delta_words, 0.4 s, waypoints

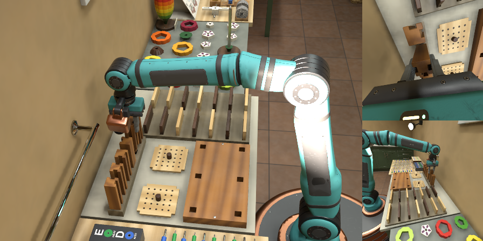R -220 982 1078, 0 100 0, 99 0 -15, 36. Camera 1928, -3 66 75, 100 5 0

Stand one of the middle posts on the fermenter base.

R right 115 up 30 near 48 cw 24 close 36
